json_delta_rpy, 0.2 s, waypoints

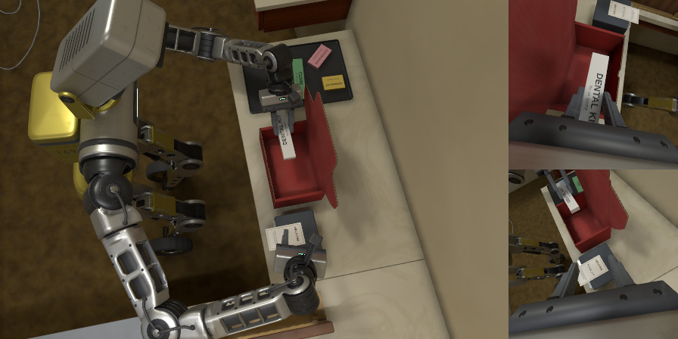R 468 -326 207, 14 66 -74, 98 -21 0, 54. L 469 -8 135, 6 -58 -81, -99 -11 1, 33. Base. Camera 354 -475 1204, 2 31 -95, 100 -9 -1

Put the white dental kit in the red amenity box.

{"right": {"position": {"x": 0.0, "y": -0.2, "z": -0.1}, "rotation": {"roll": 0.1, "pitch": 0.0, "yaw": 0.0}}, "left": {"position": {"x": 9.0, "y": -48.9, "z": -8.6}, "rotation": {"roll": -0.2, "pitch": -0.2, "yaw": 0.1}, "grip": 0.28}, "base": {"forward": -0.1, "left": 0.0, "turn_left": 0.0}}
